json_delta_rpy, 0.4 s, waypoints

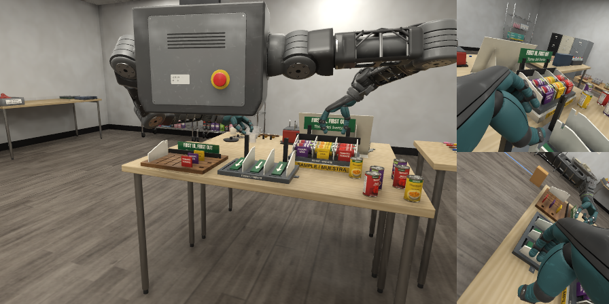R 373 -398 237, 0 0 -100, 14 99 0, 49, tips 15 15 124, 21 79 126, 4 79 125, -13 79 122. L 614 -25 182, -36 -71 -60, -78 58 -22, 32, tips 15 -23 124, 24 -70 125, 7 -71 125, -10 -40 66. Base. Camera -834 -244 431, 95 21 -24, 21 -98 0

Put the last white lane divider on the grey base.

{"right": {"position": {"x": -0.2, "y": 0.0, "z": -0.1}, "thumb": {"thumb_x": -0.1, "thumb_y": 0.1, "thumb_z": 0.0}, "index": {"index_x": 0.0, "index_y": -0.2, "index_z": 0.0}, "middle": {"middle_x": 0.0, "middle_y": -0.1, "middle_z": 0.0}, "ring": {"ring_x": 0.0, "ring_y": -0.1, "ring_z": 0.0}}, "left": {"position": {"x": 28.5, "y": 10.8, "z": 18.8}, "rotation": {"roll": -8.6, "pitch": 19.0, "yaw": 19.0}, "thumb": {"thumb_x": 0.1, "thumb_y": -0.3, "thumb_z": 0.0}, "index": {"index_x": 0.0, "index_y": -0.1, "index_z": 0.0}, "middle": {"middle_x": 0.0, "middle_y": 0.4, "middle_z": 0.0}, "ring": {"ring_x": 0.0, "ring_y": 0.0, "ring_z": 0.1}}}
